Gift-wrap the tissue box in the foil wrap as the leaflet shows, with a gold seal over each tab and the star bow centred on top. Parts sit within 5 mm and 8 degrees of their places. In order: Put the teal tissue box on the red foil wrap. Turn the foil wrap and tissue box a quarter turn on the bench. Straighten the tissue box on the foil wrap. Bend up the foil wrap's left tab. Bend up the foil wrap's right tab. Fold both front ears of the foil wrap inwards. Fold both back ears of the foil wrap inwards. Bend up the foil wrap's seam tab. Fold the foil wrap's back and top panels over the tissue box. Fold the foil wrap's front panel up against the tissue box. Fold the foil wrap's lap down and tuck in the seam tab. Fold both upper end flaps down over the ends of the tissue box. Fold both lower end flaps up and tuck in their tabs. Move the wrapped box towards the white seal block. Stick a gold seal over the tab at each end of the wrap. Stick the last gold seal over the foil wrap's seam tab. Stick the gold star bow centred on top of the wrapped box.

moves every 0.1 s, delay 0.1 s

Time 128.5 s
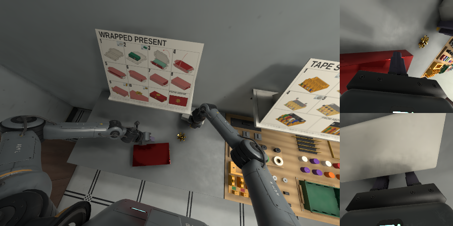C568 R537723312500600500592500462043e568621253 L466704282550587503587450506000e369601271

R500501500
R500501500500500500497
hold
hold
hold
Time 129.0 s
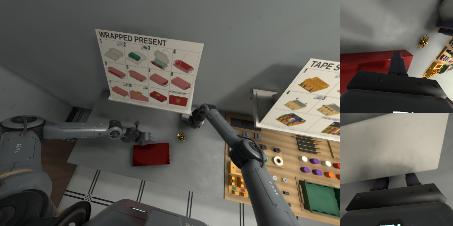C568 R537724312500600500592500462040e567621253 L466704282550587503587450506000e369601271

R500501500500500500497
hold
R499501500500500500497
hold
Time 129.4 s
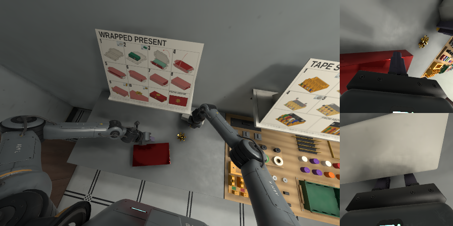C568 R537724312500600500592500462035e567621253 L466704282550587503587450506000e369601271

R500501499500500500497
hold
R499501499500500500497
hold
